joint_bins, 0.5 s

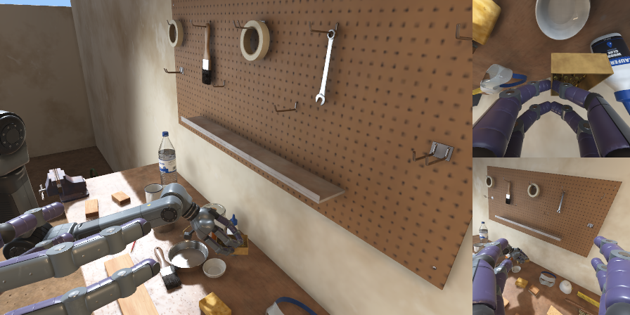R joints 20 18 10 119 -90 78 -142, 567 -93 606, 40 91 -7, 89 -37 25, 151, tips 22 -87 176, 22 87 176, -22 87 176, -22 -87 176. L joints -7 1 18 114 8 -60 -96, 629 472 145, 73 14 -67, -19 98 0, 0, tips 22 7 175, 22 -8 175, -22 -7 174, -22 6 174. Torso joints 852. Camera 778 -335 834, -17 90 -41, 98 19 2

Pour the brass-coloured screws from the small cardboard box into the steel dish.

128 128 128 128 128 128 128 255 128 128 128 128 128 128 128 128 128 128 128 128 93 151 144 153 206 120 76 0 128 128 128 128 128 128 128 128 128 128 128 128 128
